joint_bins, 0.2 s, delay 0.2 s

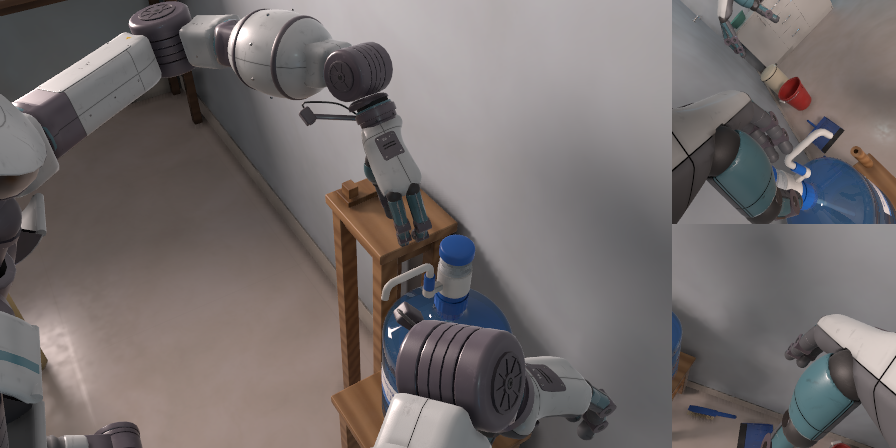R joints 110 78 -56 121 72 -79 41, 676 -392 988, 0 0 -100, 100 0 0, 119, tips 21 -14 152, 30 130 154, 6 130 155. L joints 127 45 -84 105 106 -58 -34, 725 33 946, 16 -5 -99, -2 100 -5, 47, tips 21 -24 153, 34 -92 155, 9 -92 154. Torso joints 286. Camera 371 -672 1664, 24 70 -67, 93 -36 -4

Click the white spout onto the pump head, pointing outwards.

128 128 128 128 128 128 128 255 128 128 128 128 128 128 128 128 128 127 136 131 132 131 125 124 107 128 128 128 128 128 128 128 128 128 128
